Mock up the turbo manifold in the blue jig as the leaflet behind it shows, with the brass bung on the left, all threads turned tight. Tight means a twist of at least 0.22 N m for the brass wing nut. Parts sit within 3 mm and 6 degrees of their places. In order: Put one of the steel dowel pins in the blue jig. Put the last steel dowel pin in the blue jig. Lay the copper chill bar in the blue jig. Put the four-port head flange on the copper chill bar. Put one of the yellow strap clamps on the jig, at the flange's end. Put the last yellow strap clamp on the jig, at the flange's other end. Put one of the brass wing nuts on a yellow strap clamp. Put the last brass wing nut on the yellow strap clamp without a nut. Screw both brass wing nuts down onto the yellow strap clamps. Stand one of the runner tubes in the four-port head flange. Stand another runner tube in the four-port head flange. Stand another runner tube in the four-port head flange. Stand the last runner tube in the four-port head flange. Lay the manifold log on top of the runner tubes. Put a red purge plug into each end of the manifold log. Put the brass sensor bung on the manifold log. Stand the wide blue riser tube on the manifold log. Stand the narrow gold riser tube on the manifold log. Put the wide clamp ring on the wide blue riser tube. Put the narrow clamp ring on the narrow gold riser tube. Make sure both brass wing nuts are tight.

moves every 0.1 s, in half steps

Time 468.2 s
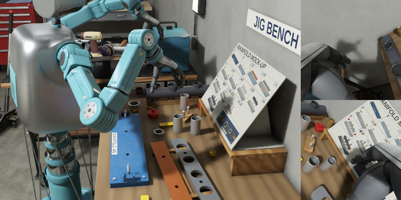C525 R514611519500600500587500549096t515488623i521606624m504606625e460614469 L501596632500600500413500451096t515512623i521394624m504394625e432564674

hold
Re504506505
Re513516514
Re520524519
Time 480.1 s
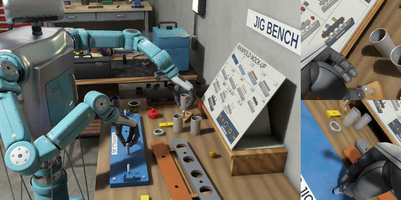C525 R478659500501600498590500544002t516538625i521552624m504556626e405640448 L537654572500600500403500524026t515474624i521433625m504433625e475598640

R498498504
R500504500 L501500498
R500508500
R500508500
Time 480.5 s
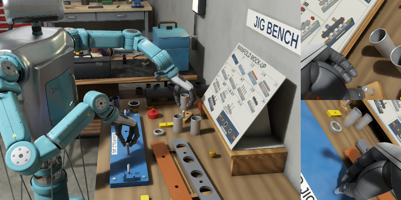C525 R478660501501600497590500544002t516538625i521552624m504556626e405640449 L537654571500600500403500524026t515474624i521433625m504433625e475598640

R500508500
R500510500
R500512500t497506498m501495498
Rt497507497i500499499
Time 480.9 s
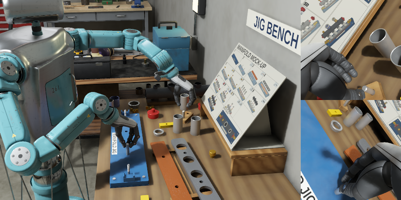C525 R478661501502600497590500544001t516537625i521552624m504556625e404640449 L537654571500600500403500524026t515474624i521433625m504433625e475598640

Rt498508497i500498499m501495498
Rt498509497i500497499m500494498
Rt498510497m500493497
Rt498511497i499497499
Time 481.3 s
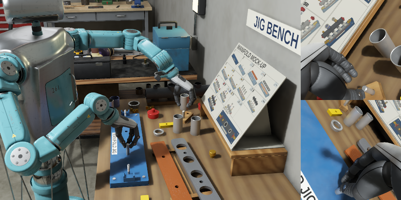C525 R478661501502600497590500544000t515539624i521550624m504556626e404641449 L537654571500600500403500524026t515474624i521433625m504433625e475598640

Rt499505498i500499499m501496498
Rt500499500i500501500m501500500
Rt500498500m500501500
R498504499t500498500i500502500m500502500
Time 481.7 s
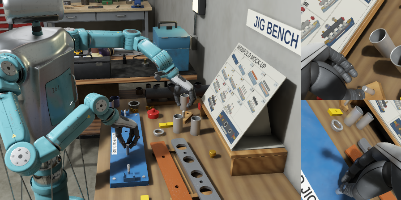C525 R478661501501600497590500544001t516538624i521551624m505557626e404641449 L537654571500600500403500524026t515474624i521433625m504433625e475598640

Rt500497500i500503500m500502500
Rt500497500i500504500m500503500
Rt500491500i500511501m500508500
Rt500486501i500516502m500513500
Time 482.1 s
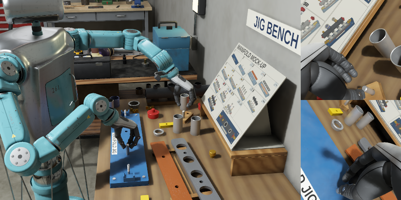C525 R478662501501600497590500544011t516533624i521556624m504561626e404641449 L537654571500600500403500524026t515474624i521433625m504433625e475598640

Rt500487500i500516501m500513499
Ri500511501m500508500
hold
Rt500498500
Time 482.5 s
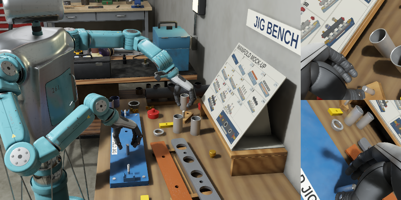C525 R478662501501600497590500544038t515521624i521573625m504574626e404641449 L537654571500600500403500524026t515474624i521433625m504433625e475598640

hold
hold
R504488500
R513468502
R522464505
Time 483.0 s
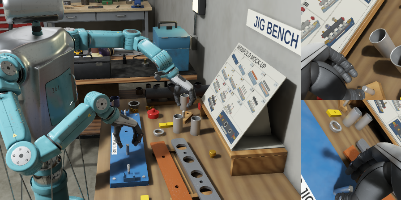C525 R479659501501600497590500544039t515520624i521573625m504574626e406640449 L537654571500600500403500524026t515474624i521433625m504433625e475598640

R537476507504500502500
R535492507505500503500
R519498503
hold
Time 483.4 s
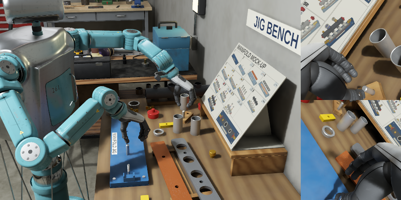C525 R485656502500600499590500544039t515520624i521573625m504574626e412638451 L537654571500600500403500524026t515474624i521433625m504433625e475598640

hold
hold
R501502494
R500502491
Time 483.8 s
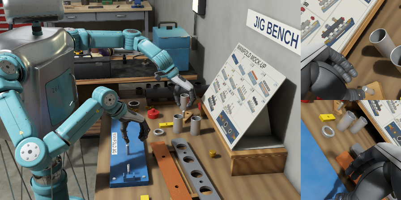C525 R485656502500600499590500544039t515520624i521573625m504574626e411638451 L537654571500600500403500524026t515474624i521433625m504433625e475598640

R501504494
R500508500
R500510504
R499512506503500499500
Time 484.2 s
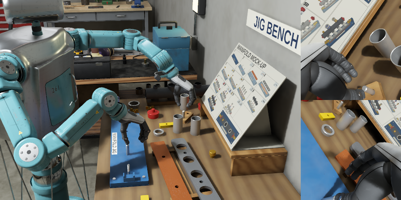C525 R485656501500600499590500544039t515519624i521573625m504574626e411638451 L537654571500600500403500524026t515474624i521433625m504433625e475598640

R498516504
R500516500
R501520498
R501522498
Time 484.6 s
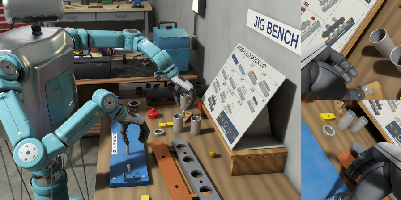C525 R485658502500600501590499544039t516519624i521573625m504574626e410639451 L537654572500600500403500524026t515474624i521433625m504433625e475598640

Rt499501500
hold
Rt498501501
hold
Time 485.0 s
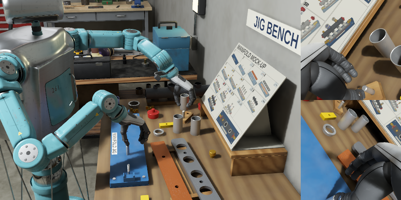C525 R485658502500600501590500544039t516520624i521573625m504574626e410639451 L537654572500600500403500524026t515474624i521433625m504433625e475598640

hold
Rt498500500
R498518499
R499522497
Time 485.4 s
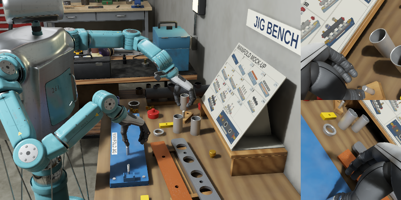C525 R484659502500600501590500544039t515520625i521573625m504574626e410639451 L537654572500600500403500524026t515474624i521433625m504433625e475598640

R499524497
R499522497
R499522497
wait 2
Rt498501500 L501522498
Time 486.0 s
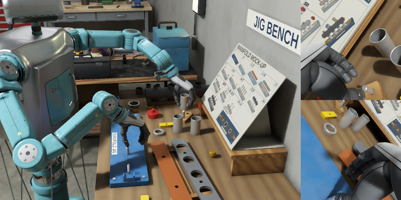C525 R484659502500600500590500544039t515520624i521573625m504574626e410640451 L537654572500600500403500524026t515474624i521433625m504433625e475598640

L501544498t500497500i500501500m500502500
L501550498i500499500m500501500e501516494
L501542498t500493499i500503500m500502500
L501524498t500498500m500503500
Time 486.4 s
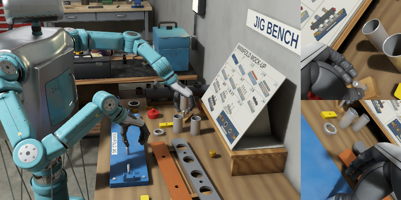C525 R484660502500600500590500544039t515520624i521573625m504574626e410640451 L536663572500600500403500524021t515470624i521433625m504434625e475601639

Lt500497499i500502500m500501500
Lt500501500m500501500
Lt500499500i500501500
Lt500495499i500503499m500502499
Lt500498500i500504500m500505500
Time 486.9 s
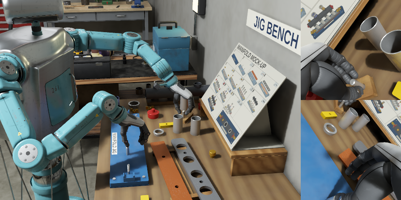C525 R484660502500600500590500544039t515520624i521573625m504574626e410640451 L536664572500600500403500524014t515466623i521438625m504437625e475602639

Lt500498501
L503502499t500499501i500502501m500504501
Lt500497500i500504500m500505500
Lt500496500i500504500m500505500
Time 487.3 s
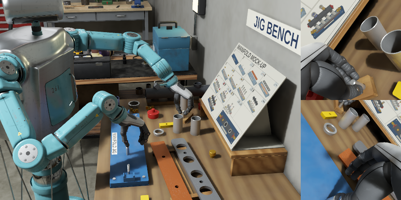C525 R484660502500600500590500544039t515520624i521573625m504574626e410640451 L536664572500600500403500524007t515464624i521441625m504443625e475602639

Lt500496500i500505500m500505500
Lt500499500i500501500m500501500
Lt500495498i500503499m500501499
Lt501490496i499506497m500502498
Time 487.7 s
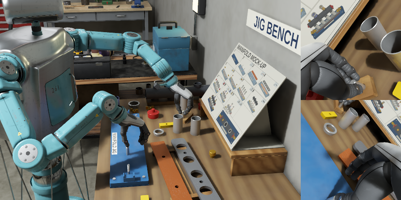C525 R484660502500600500590500544039t515520624i521573625m504574626e410640451 L536664572500600500403500524005t515463624i521442626m504445626e475602639

Lt501487496i499508497m500504498
Lt501490496i499506497m500503498
Lt500492498i500506498m500503499
hold
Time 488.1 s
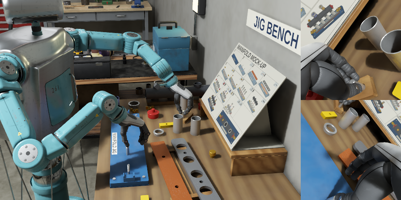C525 R484660502500600500590500544039t515520624i521573625m504574626e410640451 L536664572500600500403500524004t515462624i521443625m504445625e475602639

hold
hold
hold
L505502498
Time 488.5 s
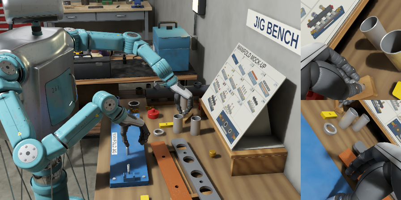C525 R484660502500600500590500544039t515520624i521573625m504574626e410640451 L536664572500600500403500524003t515462624i521443625m504445625e475602639

hold
hold
hold
R501492498 L501470498
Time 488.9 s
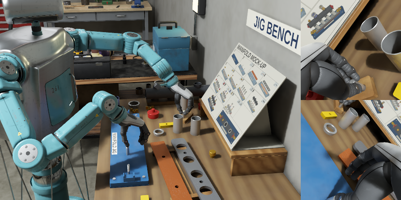C525 R484660502500600500590500544038t515520624i521573625m504574626e410640451 L536664572500600500403500524003t515462624i521443625m504445625e475602639

R506466492499502497500t498499501i500503500m500503500 L499438497
R528452476500508496500t499491501i500509500m500508500 L484420492
R550462458502510496500t501488500i500512500m500512500 L463426484
R567482444501512498500 L438450471t502490497i499506498m501504498e501472503
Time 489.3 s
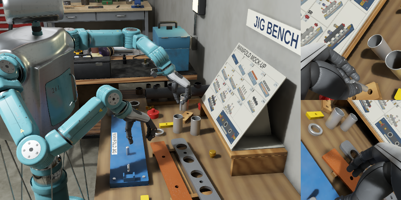C525 R492652495501600501592499539057t514511625i521583626m504583626e414636451 L532648569500600500403500524003t515462624i521443625m504445625e475596641

R576498435501514498500 L418474458t502489496i499507498m501505498e502482496
R578504434502514496500 L405492454e505494487
R578506434500512496500t501499500 L403498453t501491497m500504498e507500481
R575516437499512497500 L402502455t501490497i499508497m500505498e509502473
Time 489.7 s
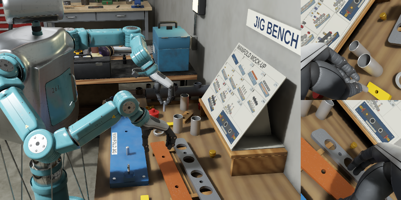C525 R508653481502600501595497530063t515508625i521586625m504586626e420631452 L512646559501600500403501524003t516462624i521443625m504445625e476594639

R567530442499514497500 L403502453t501489496e512504463
R545546460499512497500 L403502453t501488496i499509497m500506498e513504453
R523554480499508497500 L401502452t501490497i500507498m500504498e513506444
R508538493 L401500452t500491497e513506435
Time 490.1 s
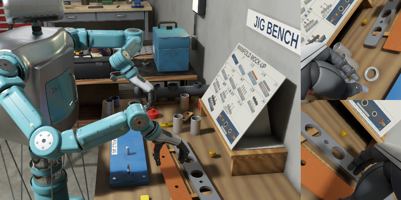C525 R517662474503600501597497523063t515508625i521586625m504586626e423630455 L491646549500600500403500524002t516462624i521443626m504446625e479594630

L405506454t500492497i500506498e511510429
L417530460e506522431
L432552466
L458560481
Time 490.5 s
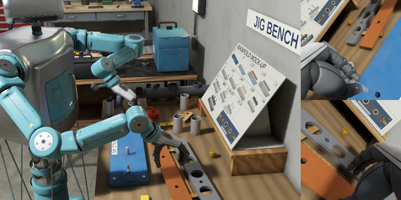C525 R517663474504600501597496523063t515508625i521586625m504586626e423631455 L474653541500600500403500524003t516462624i521444625m504446625e480599616

L484552492
L498532499
hold
hold
hold
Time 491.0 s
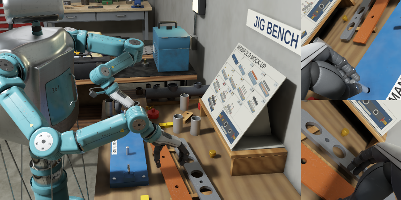C525 R517663474504600501597496523063t515508625i521586625m504586626e423631455 L474659541500600500403500524003t516462624i521444625m504446625e479604614

hold
hold
L499498502
hold
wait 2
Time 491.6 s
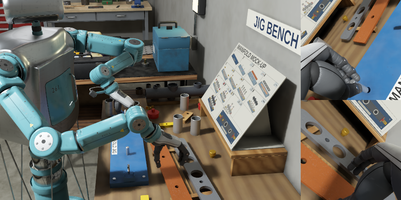C525 R517663474504600501597496523063t515508625i521586625m504586626e423631455 L474659541500600500403500524003t516462624i521444625m504446625e479604614

L498502499496500494500
L496502500492500489500
L495502502
L497502501
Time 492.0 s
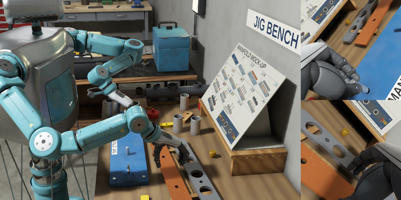C525 R517663474504600501597496523063t515508625i521586625m504586626e423631455 L473659541505600496403505524003t516462624i521444625m504446625e479605614

L500504500
L500506500
L500508500
L500508500
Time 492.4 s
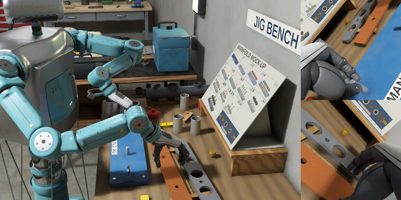C525 R517663474504600501597496523063t515508625i521586625m504586626e423631455 L473660541505600496403505524002t516462624i521444625m504446625e479606614

L500508500
L500508500t500491497i499507497
L500510500500500500500t500489497
L500510500t500488496i499508497m501504498
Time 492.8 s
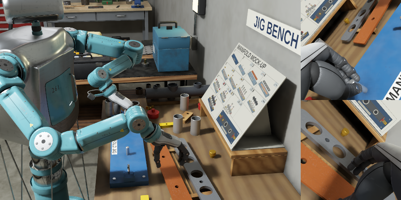C525 R516663474504600501597496523063t515508625i521586625m504586626e423631455 L473661541505600496403506524002t515462624i521444625m504446625e479606614

L499510502
hold
hold
hold
Lt500494498i499504498m500502499
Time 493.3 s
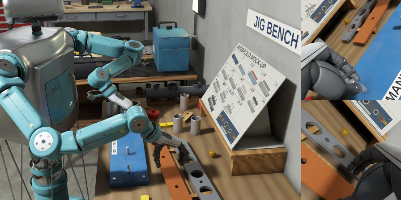C525 R516663474504600501597496523063t515508625i521586625m504586626e423631455 L473662541505600496403506524002t515462624i521444625m504446625e479606614

Lt500501500i500501500m500501500
Li500499500m500499500
Lt500501500i500498500m500498500
L500504500t500501500i500498500m500497500
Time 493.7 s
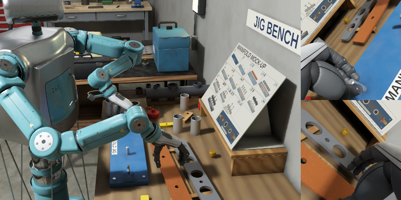C525 R517663474504600501597496523063t515508625i521586625m504586626e423631455 L473662541505600496403506524006t516464624i521442625m504444625e479607614

Lt500502500i500497500m500497500
Lt500509500i500491500m500489500
Lt500514500i500486500m500485500
Lt500513500i500488500m500486500
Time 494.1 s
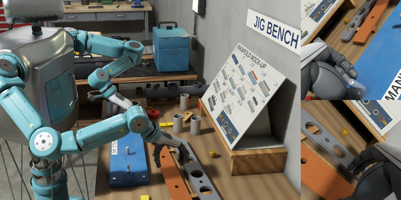C525 R517663474504600501597496523063t515508625i521586625m504586626e423631455 L473662541505600496403506524028t515475624i521431625m504431625e479607614

hold
Li500497500
hold
hold
hold
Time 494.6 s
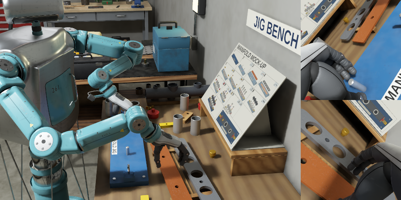C525 R517663474504600501597496523063t515508625i521586625m504586626e423631455 L473662541505600496403506524039t515480624i521426625m504426625e479607614

L503490499e503488499
L505474498e504478500
L513466497e505474503
L520468497501500503500
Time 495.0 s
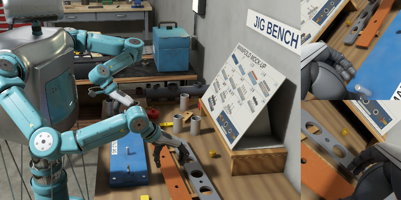C525 R516663474504600501597496523063t515508625i521586625m504586626e423631455 L475657541505600496403505524039t515480624i521426625m504426625e479603614

L528476494504500505500
L532490494507500508500
R500500500 L528500494505500507500
hold
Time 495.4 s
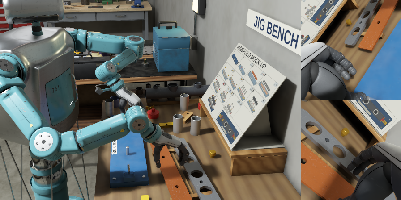C525 R517663474504600501597496523063t515508625i521586625m504586626e423631455 L480655539500600500403500524039t515480624i521426625m504426625e480600615

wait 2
L500500500
hold
L500504500
L497510501
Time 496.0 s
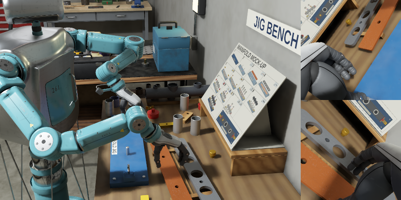C525 R517663474504600501597496523063t515508625i521586625m504586626e423631455 L480656540500600500403500524039t515480624i521426625m504426625e480601615

L496512500
L497510501
L499510502
L501512503
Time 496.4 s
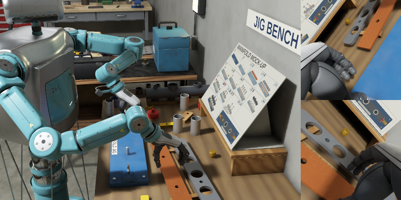C525 R516662474504600501597496523063t515508625i521586625m504586626e423631455 L480657539500600499403500524039t515480624i521426625m504426625e480602615

L501516503501500498500
L501520503
L500524504
L500524504t499499500
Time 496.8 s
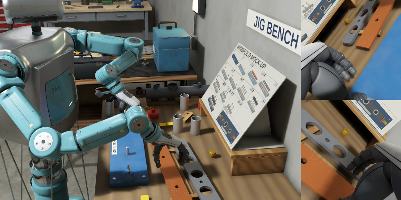C525 R516663474504600501597496523063t515508625i521586625m504586626e423631455 L480659540500600499403500525040t516481624i521426625m504426625e479603615

L501522503
L503518504
Lt499498501
hold
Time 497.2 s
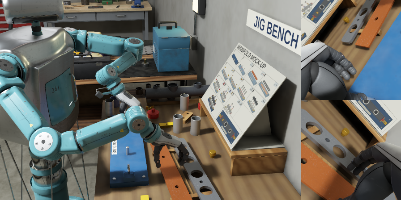C525 R516663474504600501597496523063t515508625i521586625m504586626e423631455 L480659540500600499403500524040t515481625i521426625m504426625e479603615

hold
L501516503
L501518503t499498500
L501520503
L500522504
hold
L502522505
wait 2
R502520501
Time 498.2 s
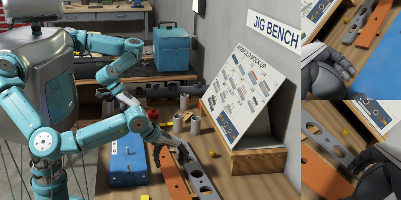C525 R516662474504600501597496523063t515508625i521586625m504586626e423631455 L480660539500600499403500525039t515480624i521426625m504426625e479603615

R502536501 Lt500498500
R500542500
R503534499
R503520499
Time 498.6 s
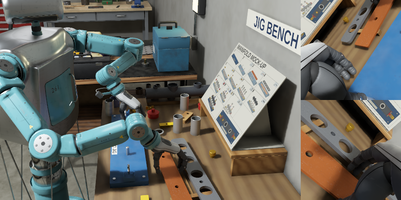C525 R516670474504600501597496523063t515508625i521586625m504586626e422634457 L480660539499600499403500525039t515480624i521426625m504426625e479604615

hold
hold
Rt500502500i500498500m500497500
Rt500504500i500495500m500495500
Rm500495500
